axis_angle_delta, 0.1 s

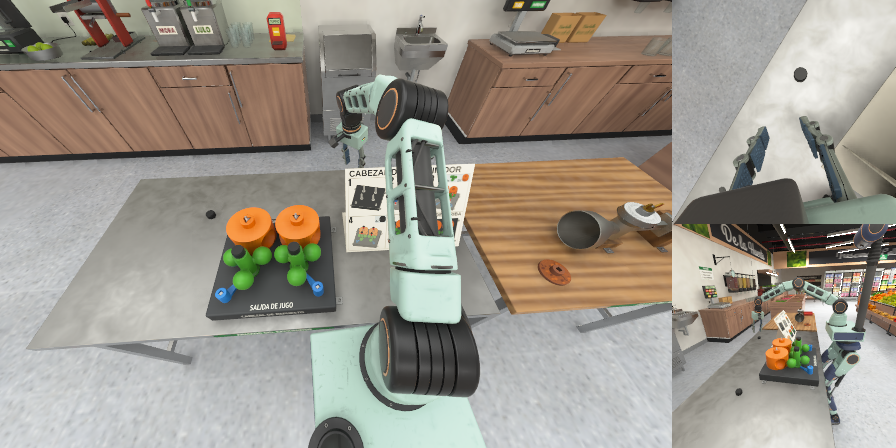R 732 -47 93, 19 -14 -97, -71 -70 -4, 56. Base. Camera -6 125 671, 60 -8 -80, -13 -99 0

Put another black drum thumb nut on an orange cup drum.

position: 1.4 -4.7 -2.0; rotation: -0.41 -0.20 0.89 3.9
